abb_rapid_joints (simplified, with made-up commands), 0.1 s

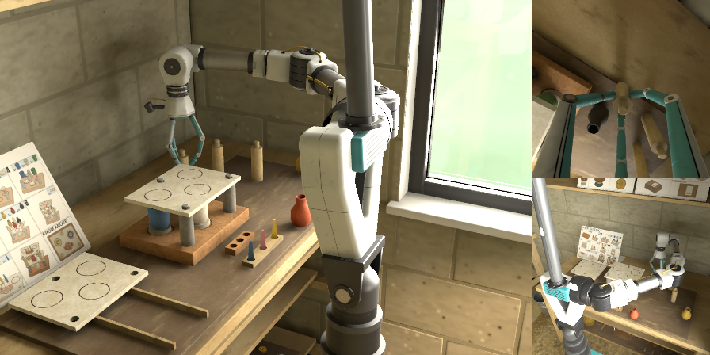R joints 95 48 -87 67 -91 93 -74, 657 -326 103, 0 1 -100, 4 -100 -1, 28, tips 0 -18 199, 19 12 199, -18 11 199. Torso joints 290. Base. Camera -429 1189 887, 43 -80 -41, -88 -47 -2
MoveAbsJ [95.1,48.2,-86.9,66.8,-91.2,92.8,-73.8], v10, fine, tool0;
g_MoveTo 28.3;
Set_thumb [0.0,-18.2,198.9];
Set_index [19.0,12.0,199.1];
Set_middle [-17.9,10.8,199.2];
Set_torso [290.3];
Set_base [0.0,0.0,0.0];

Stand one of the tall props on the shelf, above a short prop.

MoveAbsJ [99.1,47.5,-85.8,66.8,-90.4,97.4,-73.0], v200, fine, tool0;
g_MoveTo 13.8;
Set_thumb [0.0,-5.4,195.0];
Set_index [2.1,1.7,192.6];
Set_middle [-0.8,0.3,192.9];
Set_base [0.1,0.0,0.0];
